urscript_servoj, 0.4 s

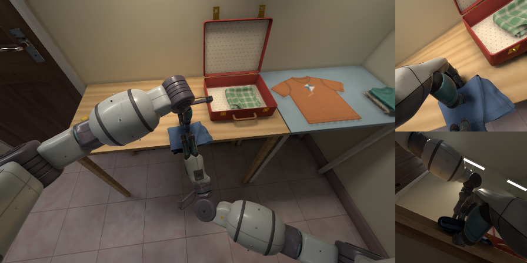R joints 31 31 -60 109 -108 -61 118, 565 3 23, 97 18 -17, 18 -1 98, 71, tips 21 12 154, 30 104 155, 6 104 154. L joints 80 29 -68 109 37 -96 74, 659 -3 25, -24 -3 -97, -96 -12 24, 21, tips 22 -37 153, 29 -79 155, 6 -79 154. Torso joints 435. Base. Head -6 54. Camera 210 -8 599, 59 -6 -81, -10 -99 0
servoj([0.5411, 0.5460, -1.0526, 1.9052, -1.8867, -1.0613, 2.0681]) # right
rq_move(102) # right
set_thumb([0.021, 0.012, 0.154]) # right
set_index([0.030, 0.104, 0.155]) # right
set_middle([0.006, 0.104, 0.154]) # right
servoj([1.3951, 0.5053, -1.1927, 1.9077, 0.6411, -1.6682, 1.2989]) # left
rq_move(210) # left
set_thumb([0.022, -0.037, 0.153]) # left
set_index([0.029, -0.079, 0.155]) # left
set_middle([0.006, -0.079, 0.154]) # left
set_torso([0.435])
set_base([0.000, 0.000, 0.0000])
set_head([-0.1043, 0.9418])

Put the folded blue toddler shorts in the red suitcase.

servoj([0.5423, 0.5460, -1.0511, 1.9063, -1.8844, -1.0593, 2.0667]) # right
servoj([1.3890, 0.5105, -1.1972, 1.9312, 0.6446, -1.6814, 1.3131]) # left
set_thumb([0.022, -0.038, 0.153]) # left
set_index([0.029, -0.078, 0.155]) # left
set_middle([0.006, -0.078, 0.154]) # left
set_base([0.000, 0.000, 0.0001])
